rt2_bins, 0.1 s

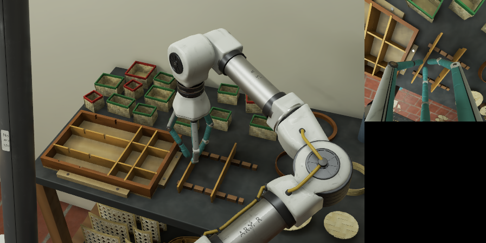R 579 -162 48, 0 0 -100, -10 -100 0, 15, tips 0 -14 200, 12 7 200, -12 7 199. Base. Camera -245 -419 920, 71 24 -66, 29 -96 -4

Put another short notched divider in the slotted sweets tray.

0 128 128 123 128 128 128 234 128 128 128 128 128 128 128 128 128 128 128 128
